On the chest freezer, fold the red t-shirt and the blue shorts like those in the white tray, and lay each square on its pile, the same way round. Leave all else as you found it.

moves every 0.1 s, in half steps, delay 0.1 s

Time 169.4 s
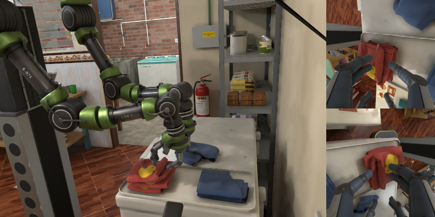C518 R490615455457587525417451525037t500472646i512527647m488527646e414562456 L499615483451587508582549470037t500528646i512474647m488473646e443559536

R475500509498504493500 L473500507498498493500
R466500511497504489500 L462500510497498489500
R457500513497504487500 L454500514496496486500
R454502514496506484500 L452502516494496484500
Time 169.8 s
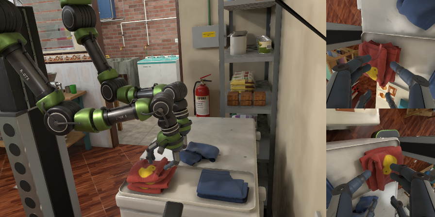C518 R487615456461589525415455528041t500470646i512529647m488528646e409564457 L496615484455589507584545470042t500530646i512471647m488471646e438562539

R454504514497506482500 L452504516494496484500
R459506513497506482500 L457506513494496484500
R466508511497506482500 L464508511494496484500
R473508509496508484500 L473510509494496484500
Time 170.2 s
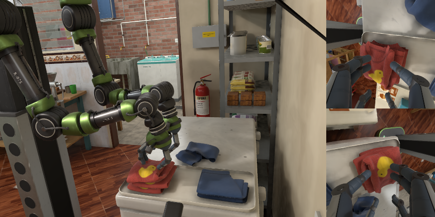C518 R480616459470593524412464531042t500470646i512529647m488528646e397569459 L489616487464593503589535471042t500530646i512471647m488471646e428567545

R479510507496508484500 L479510507494496484500
R488512505496506484500 L486512504494496484500
R493516502494504484500 L491516502494496484500
R498520501494502484500 L498520501494498486500
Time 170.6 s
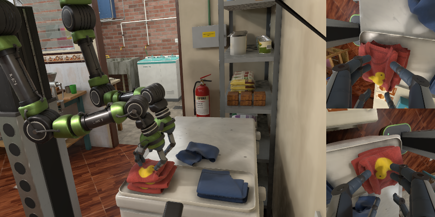C518 R477618459480595523411473535042t500470646i512529647m488528646e388571460 L486618487472596499592526472042t500530646i512471647m488471646e421570550

R499526502496502484500 L500526500496498486500
R502530501496502486500 L502530501496498486500
R502532501496502486500 L502534501496498484500
R502532501496502486500 L502532499496500484500
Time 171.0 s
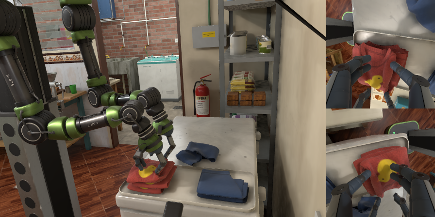C518 R478622459488597520409481537042t500470646i512529647m488528646e383572460 L486622487480598496594518473042t500530646i512471647m488471646e418571553

R502530501496502484500 L501530498494500484500
R500528500494504484500 L500526500494498484500
R498526499495504482500 L500524500495498482500
R499522502495504482500 L498522501495498482500
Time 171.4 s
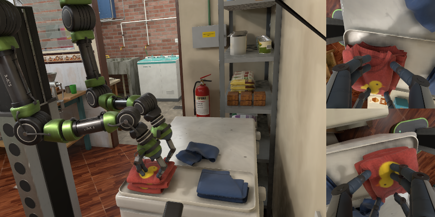C518 R479627459496598518408490539042t500470646i512529647m488528646e379573461 L487627487489599493596509473042t500530646i512471647m488471646e414572555

R498518501495502482500 L498520501495498482500
R499514502494502484500 L498516499494498484500
R498512501496502486500 L498512499495498488500
R498510501 L498508499496500491500
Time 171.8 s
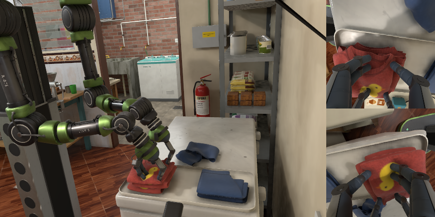C518 R479630459506599515409500540041t500470645i512529647m488529646e374573461 L487630487498599490596499474042t500530646i512471647m488471646e411573558

R498510501m500500501 L500508500
R500510500499500498500m500501501 L500508500
Rt500499500
hold
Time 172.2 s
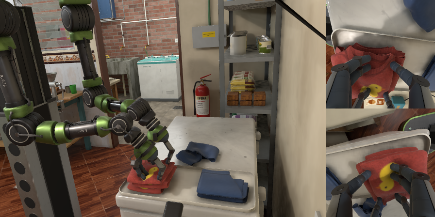C518 R479630459509599514409503541041t500470645i512529646m488529646e372573461 L487630487501599489596496474042t500530646i512470646m488471646e409573559

hold
Ri500499501 Li500501501
Rm500501502 L500508500m500499501
hold
Li500502501
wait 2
Rm500501501
Rt500499501
Lm500499500
hold
Ri500499500 Lt500501500
hold
Li500502501
R500510500499502498500t500496499i500503500m500505500 L500508500499498498500t500508500i500495501m500492500
R500508500499502496500m500506500 L502506501497498495500t500509499i500493501m500490499
R500506500498502493500t500496499i500504500m500506500 L502504499498500493500t500509499i500492500m500490499
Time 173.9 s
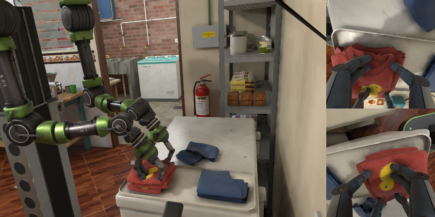C518 R479630459510599514409503541043t500469646i512530647m488529647e372573461 L487630487501599489596496474044t500531646i512470647m488470647e409573559

R500504500496500493500m500506501 L502504499496500493500t500504500i500492501m500493500
R500504500496500493500t500500501 L502504499498500493500t500500501i500493501m500495500
Ri500502501 L504504499t500500501i500497501
R500506500t500502500i500499500m500501501 L502504499499500496500t500496500i500503500m500503500
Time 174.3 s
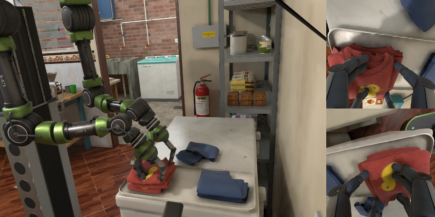C518 R480630459513598513409507541050t500465645i512533646m488533646e370573461 L488630487505599488596492474059t500539645i512465646m488461646e409573560

Rt500505499i500496500m500496500 Lt500492499i500507500m500508500
Rt500507498i500494499m500494499 Lt500488498i500511499m500511499
Rt500504499i500495500m500496500
Rt500502500m500498501 L502504501i500508500m500506500
